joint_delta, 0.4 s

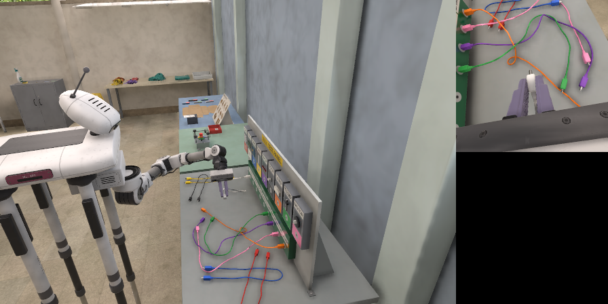R joints -64 82 71 110 56 82 50, 670 -62 131, -10 -70 -71, -99 15 0, 13. Torso joints 564. Base. Camera 375 -1157 879, 26 87 -42, 95 -30 -4

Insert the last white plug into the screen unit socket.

R429605405512487436286487 B500500500
